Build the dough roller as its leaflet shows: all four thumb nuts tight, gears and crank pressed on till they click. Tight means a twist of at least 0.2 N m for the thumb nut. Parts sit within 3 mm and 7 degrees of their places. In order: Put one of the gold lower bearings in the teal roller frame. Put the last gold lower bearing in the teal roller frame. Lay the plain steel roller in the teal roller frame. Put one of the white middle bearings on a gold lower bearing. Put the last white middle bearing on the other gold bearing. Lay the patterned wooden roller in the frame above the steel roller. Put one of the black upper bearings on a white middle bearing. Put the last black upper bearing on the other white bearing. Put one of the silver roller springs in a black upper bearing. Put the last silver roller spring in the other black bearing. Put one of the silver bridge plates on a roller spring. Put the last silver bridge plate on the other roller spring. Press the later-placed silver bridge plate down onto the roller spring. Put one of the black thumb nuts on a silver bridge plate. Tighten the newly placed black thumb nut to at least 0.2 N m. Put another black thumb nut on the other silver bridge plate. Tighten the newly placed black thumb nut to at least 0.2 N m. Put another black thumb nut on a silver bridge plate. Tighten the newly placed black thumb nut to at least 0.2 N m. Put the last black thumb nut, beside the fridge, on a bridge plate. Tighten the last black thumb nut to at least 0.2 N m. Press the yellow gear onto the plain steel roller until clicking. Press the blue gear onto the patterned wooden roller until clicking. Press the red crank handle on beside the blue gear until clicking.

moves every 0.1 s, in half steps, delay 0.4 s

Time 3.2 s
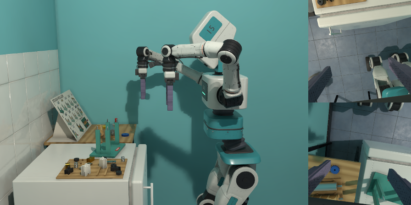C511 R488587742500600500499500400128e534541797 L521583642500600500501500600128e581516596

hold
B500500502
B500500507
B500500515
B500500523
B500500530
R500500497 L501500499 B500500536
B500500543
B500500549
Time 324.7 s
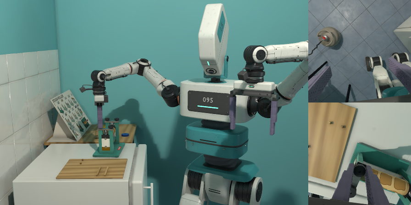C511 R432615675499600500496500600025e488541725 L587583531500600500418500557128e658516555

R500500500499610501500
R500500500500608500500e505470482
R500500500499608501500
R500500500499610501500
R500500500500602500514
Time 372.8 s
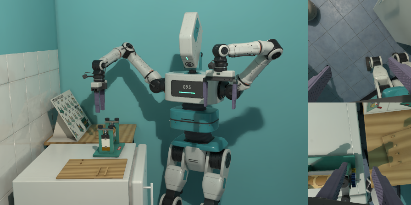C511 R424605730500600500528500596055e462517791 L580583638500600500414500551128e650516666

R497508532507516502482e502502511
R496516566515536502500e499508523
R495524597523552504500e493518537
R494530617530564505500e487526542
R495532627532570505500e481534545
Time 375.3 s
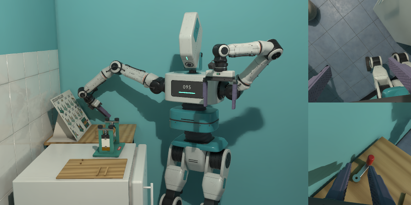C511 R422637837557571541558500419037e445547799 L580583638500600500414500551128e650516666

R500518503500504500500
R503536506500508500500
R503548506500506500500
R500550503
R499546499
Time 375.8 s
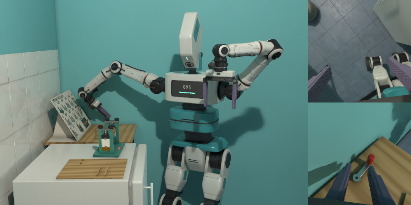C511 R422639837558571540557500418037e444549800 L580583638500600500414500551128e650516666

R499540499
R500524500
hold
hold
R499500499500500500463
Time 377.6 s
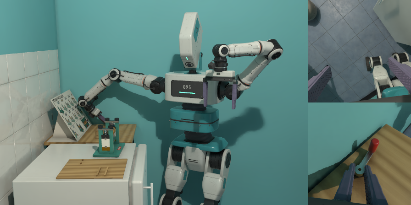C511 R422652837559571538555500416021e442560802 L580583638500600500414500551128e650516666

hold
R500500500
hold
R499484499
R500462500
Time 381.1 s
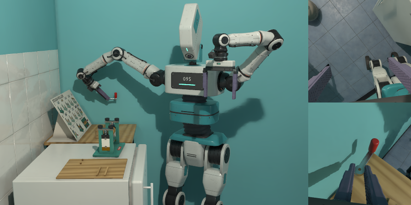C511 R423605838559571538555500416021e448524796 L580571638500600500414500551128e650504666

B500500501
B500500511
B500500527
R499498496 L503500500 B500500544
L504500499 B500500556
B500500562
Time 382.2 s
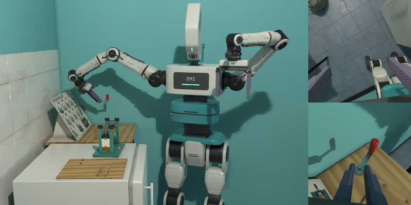C511 R409605811552571548568500427021e442524774 L599571642500600500407500536128e663504682

L497500500
R500500503
hold
hold
hold
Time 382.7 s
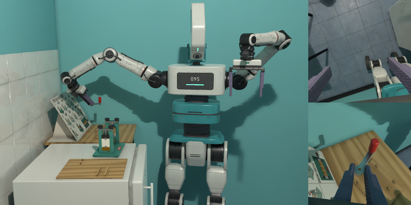C511 R402605788545571555578500437021e439524757 L613571647500600500403500523128e671504695

R500502500
R499506499499496501500
R499512499494492505500e509484497
R499516496490490507500e514476495
R499522493486486508500e516470494
R496530493483480511500e521464494
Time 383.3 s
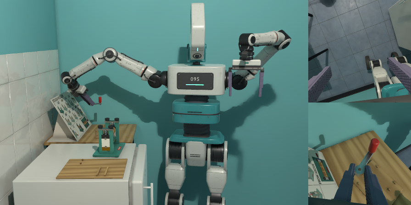C511 R402606789544571555578500437021e439524757 L613571647500600500403500523128e671504695

R495534491478476515500e526460492
R496536487474474516500e530460494
R495536486470470514500e530462500
R494536484464466514500e528468510
R492532488461468511500e525474524
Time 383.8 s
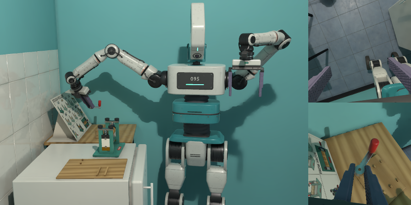C511 R401613788530581550586499449021e445515755 L613571647500600500403500523128e671504695

R492526491463472510500e518486535
R493520495467478509500e514494539
R494514500473482506500e510500540
R496510501476486503500e507504540
R498508504480490502500e504508534
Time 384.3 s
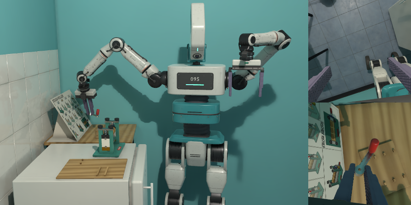C511 R400622784507596526597499476021e452508760 L613571647500600500403500523128e671504695

R498506507486494502500e502508526
R498502504493496501500
R500500500497498500500
R500500500
hold
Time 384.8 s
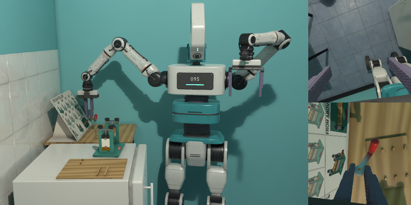C511 R398626784500600503600500490021e453509770 L613571647500600500403500523128e671504695

hold
R522502480489502497500
R546506455478504493500
R568508432466504490500
R584510417460506486500
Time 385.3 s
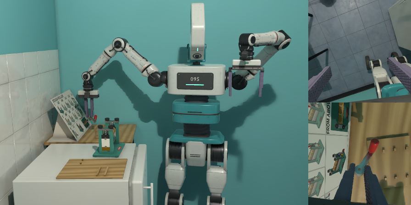C511 R398626785500600500600500491021e453509771 L613571647500600500403500523128e671504695

R590508411455508484500
R591508410452508484500
R593508409452506484500
R591506410454506485500
R587504411457508486500
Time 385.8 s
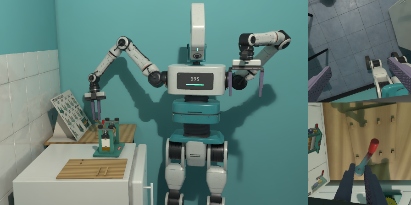C511 R417628766509594468598487488021e461508783 L613571647500600500403500523128e671504695

R578502414460506486500
R550502427474504489500e503538535
R521500443489502494500
R504500466
R499500487
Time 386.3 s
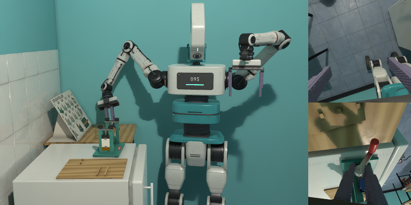C511 R442630741517570431595469491021e467518800 L613571647500600500403500523128e671504695

hold
hold
hold
hold
R500500497499500501500
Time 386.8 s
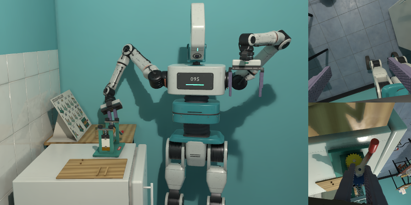C511 R444630733518567428594466492021e466521801 L613571647500600500403500523128e671504695

R500498492496500501500
R500498489494500500500
R500500489
R500500489
R500498489
R500498489
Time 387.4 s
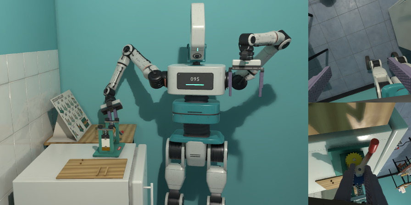C511 R444630731518565426594466493021e466522802 L613571647500600500403500523128e671504695

R499498487
R498498486
R498500489499500501500
R499500490
R500498489
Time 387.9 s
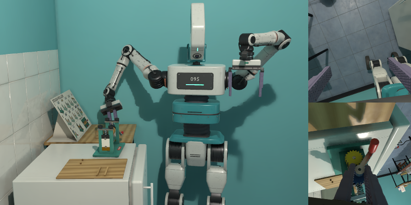C511 R444630728518565426594466493021e465522801 L613571647500600500403500523128e671504695

R500498489
R500498489
hold
hold
R502498496
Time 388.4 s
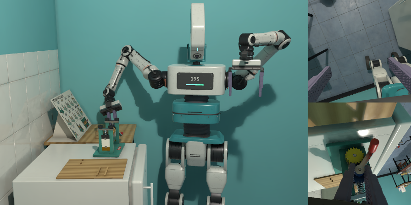C511 R444630726517565426594467493021e464523801 L613571647500600500403500523128e671504695

R503498503
hold
hold
hold
R500498503
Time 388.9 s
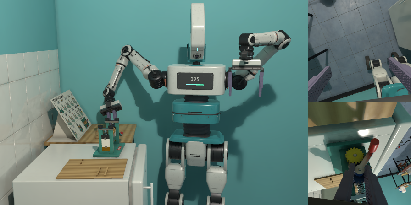C511 R444630726517565426594467493021e464523801 L613571647500600500403500523128e671504695

R500498506500498500515
R498500504500498500511
hold
R500498500500500500500
hold
hold
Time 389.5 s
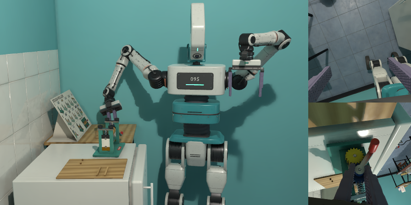C511 R444630727518565426594467493021e464523801 L613571647500600500403500523128e671504695

hold
hold
hold
hold
R503492527
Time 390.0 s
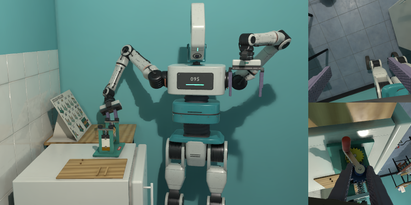C511 R444630727518565426594467493032e464522801 L613571647500600500403500523128e671504695

R507480551500500500538
R506462557
R507446551e529444473
R505440547e500422424
R503444535e478428397
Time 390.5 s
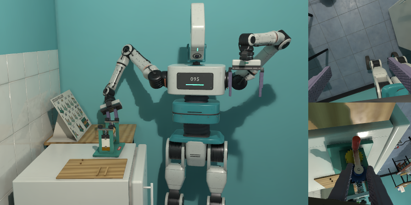C511 R444628732518565426594467493032e467520802 L613571647500600500403500523128e671504695

R500456524e475452408
R500478511e484480450
R500494503
hold
hold
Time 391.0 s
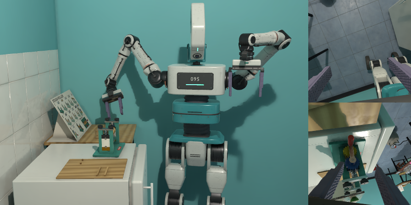C511 R445613744517565426594467493070e468503783 L613571646500600500403500523128e671504695

hold
hold
hold
hold
hold
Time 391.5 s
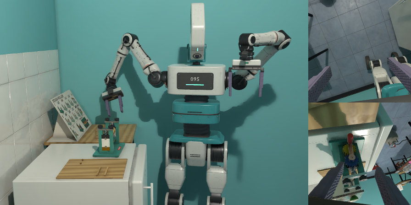C511 R445612744518565426594467493070e468503782 L613571647500600500403500523128e671504695

hold
hold
hold
hold
hold
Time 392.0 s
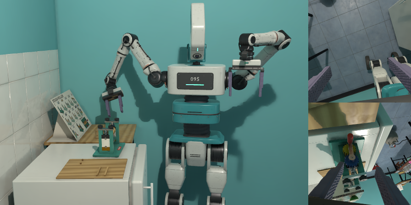C511 R445612744518565426594467493070e467503782 L613571647500600500403500523128e671504695

done
